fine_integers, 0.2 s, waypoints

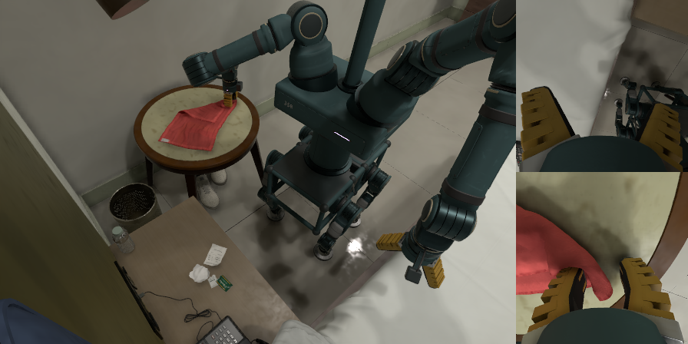R 68 -538 519, 0 0 -100, -90 -44 0, 43. L 420 430 781, 0 0 -100, 0 -100 0, 87. Camera 877 382 1455, -47 -43 -77, -69 72 2
6772,-53751,51896,26679,-16580,-62,4275,41953,42972,78138,-31416,-8,-3,8696

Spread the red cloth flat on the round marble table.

6991,-53705,53496,26893,-16229,-62,4133,41952,42971,78133,-31416,-6,-2,8702
